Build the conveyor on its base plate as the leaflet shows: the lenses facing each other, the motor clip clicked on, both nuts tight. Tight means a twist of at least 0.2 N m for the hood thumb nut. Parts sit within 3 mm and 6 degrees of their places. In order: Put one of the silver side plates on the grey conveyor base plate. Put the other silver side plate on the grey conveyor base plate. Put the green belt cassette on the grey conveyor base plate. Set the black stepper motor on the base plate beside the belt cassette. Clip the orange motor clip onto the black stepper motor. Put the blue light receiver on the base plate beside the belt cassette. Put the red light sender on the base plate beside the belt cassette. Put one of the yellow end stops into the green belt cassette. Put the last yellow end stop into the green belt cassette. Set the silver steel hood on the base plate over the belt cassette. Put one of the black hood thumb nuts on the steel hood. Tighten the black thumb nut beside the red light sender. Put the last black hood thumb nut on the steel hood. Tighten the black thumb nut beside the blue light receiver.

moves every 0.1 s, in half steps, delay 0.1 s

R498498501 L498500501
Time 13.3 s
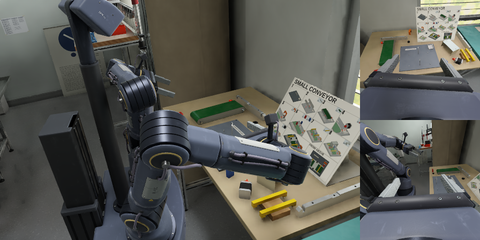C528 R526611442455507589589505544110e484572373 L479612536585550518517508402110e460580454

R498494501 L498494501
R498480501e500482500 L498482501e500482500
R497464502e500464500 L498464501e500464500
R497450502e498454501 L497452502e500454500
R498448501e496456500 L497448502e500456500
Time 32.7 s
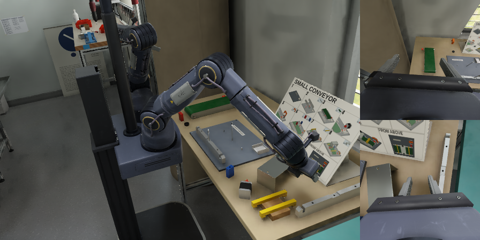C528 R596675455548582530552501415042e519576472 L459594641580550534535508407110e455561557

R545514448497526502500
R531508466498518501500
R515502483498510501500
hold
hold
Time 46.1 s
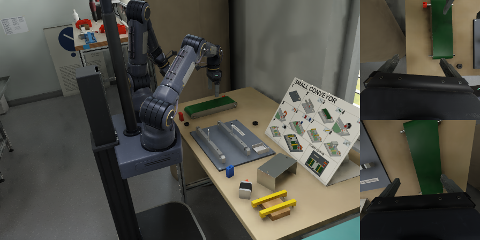C528 R530665638496600498476501597110e505580568 L481655659546588511523500403110e448543603

R496492535503482493500
R496494517
hold
R499500498500500500500
hold
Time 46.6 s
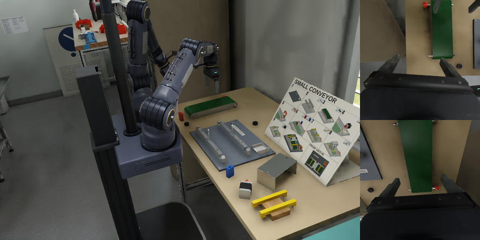C528 R529664645500600500466500594110e502585574 L481655659546588511523500403110e448543603

hold
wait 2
R500496496 L498498497
R500496493 L497496495
hold
hold
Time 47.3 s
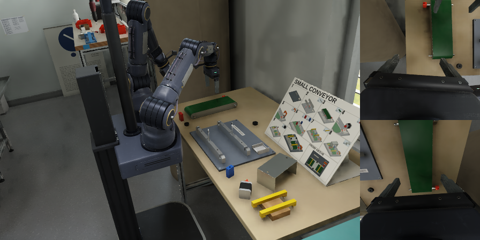C528 R529664645500600499466501594110e503585574 L480654659546588511523500403110e448543602

hold
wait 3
R499520498
R499544498
R501558497
R501558497502500499500
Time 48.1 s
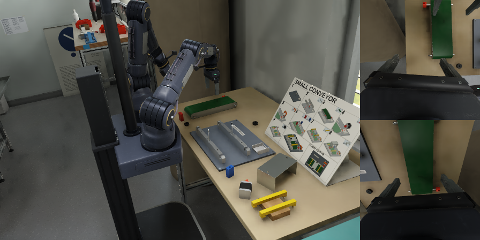C528 R529668645500600499466501594110e503587574 L480654659546588511523500403110e448543602

R499558498
R499558498
R499552498
R500544496
R500522496
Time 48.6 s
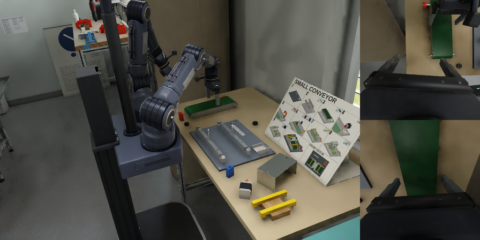C528 R529684645500600500465500594110e504594577 L480654659546588511523500403110e448543602

R499506498
hold
R499498498500500500460
R499498498500500500460
R498498497502500499460
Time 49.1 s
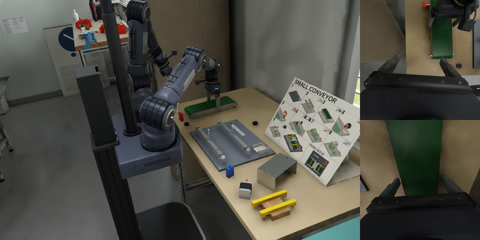C528 R529687645500600500466500594110e505595578 L480654659546588511523500403110e448543602

hold
R499498498500500500460
R499498498500500500490
R499498498500500500490
R499498498500500500490
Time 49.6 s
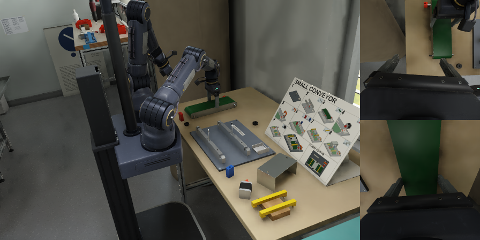C528 R529687645500600500465500594092e505595578 L480654659546588511523500403110e448543602

R499498498500500500490
R499498498500500500490
hold
hold
hold
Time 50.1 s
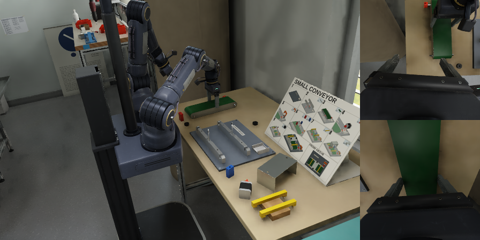C528 R529687645500600500466500594091e505595578 L480654659546588511523500403110e448543602

hold
hold
hold
R499476494502502499500
R499454487502506499500
R498438463503516501500
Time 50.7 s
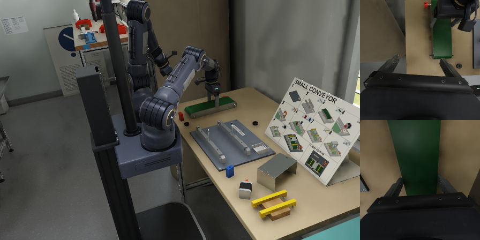C528 R529687644501600500466500594091e505594577 L481654659546588510523500403110e448543602

R497436438502528503500e509426450
R500442425501534502500e506424442
R498448421501536502500
R497454419501538502500
R497452417504538502500
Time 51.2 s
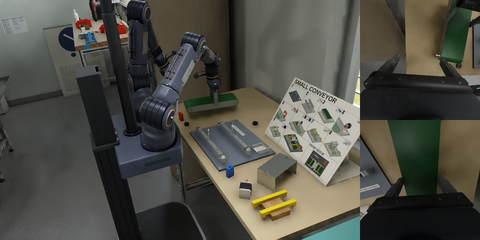C528 R529673629501600502490499600091e504575565 L481654659546588510523500403110e448543602

R497452417504538502500
R497452417503536501500
R497454419501536502500
R498456418501538502500
R500460417503538501500
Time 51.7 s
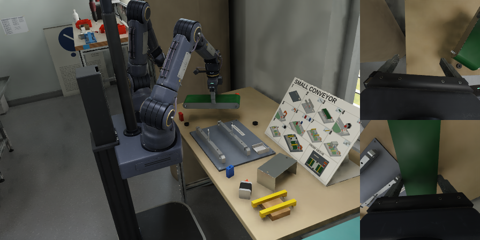C528 R529661606501600504529496596091e498557544 L480654659546588510523500403110e448543602

R498466414502538499500
R498474414502536499500
R498480414502536499500
R499486411503536501500
R497492408503538501500
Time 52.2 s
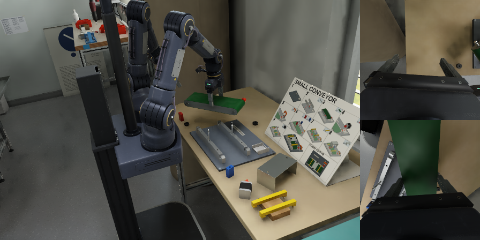C528 R529656586504600505558493581091e492549531 L480654659546588510523500403110e448543602

R498494409502538499500
R498494409502538499500
R499494408502536499500
R498496407502536499500
R497494412502536499500
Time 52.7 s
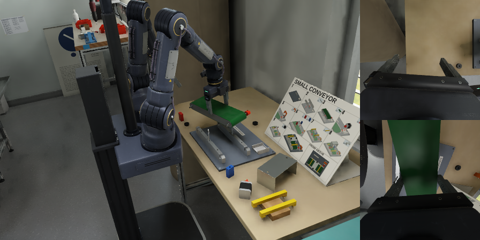C528 R529655562507600505582491556091e486545515 L480654659546588511523500403110e448543602

R497496419500534500500
R499504442500524500500
R498510463500514500500
R499506484502506499500
hold
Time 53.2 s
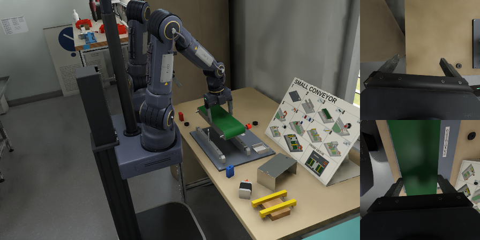C528 R529657544509600503594491533091e482544504 L481654659546588511523500403110e448543602

hold
hold
hold
hold
R498494504
hold
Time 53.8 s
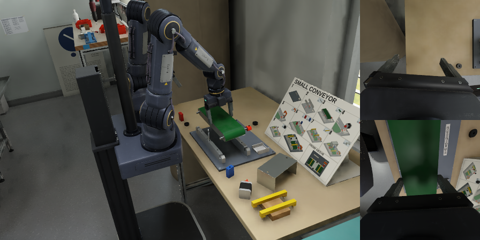C528 R529658543509600504594490532091e482544504 L481654659546588511523500403110e448543602

hold
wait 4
R497498499
R497504499
R496518498500500500500
R497532499
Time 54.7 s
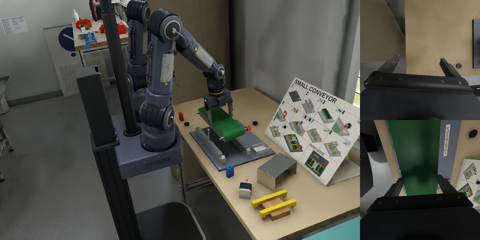C528 R529659544509600504594490532091e483544505 L481654659546588511523500403110e448543602

R497544499
R499544498
R498538497
R496530498500500500490
R497522499502500499490
